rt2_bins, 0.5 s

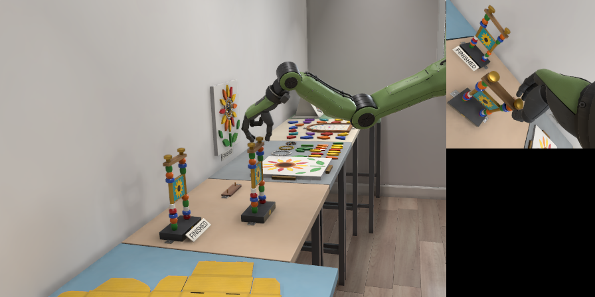R 535 -607 247, -22 -15 -96, 57 -82 0, 32, tips 15 23 125, 23 70 125, 6 70 126, -10 40 66. Base. Camera 1554 459 554, -62 -76 -22, -77 64 -6

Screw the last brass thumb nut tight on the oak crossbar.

0 128 128 128 124 132 137 193 128 132 128 128 125 129 128 124 128 128 128 128 128 128 128
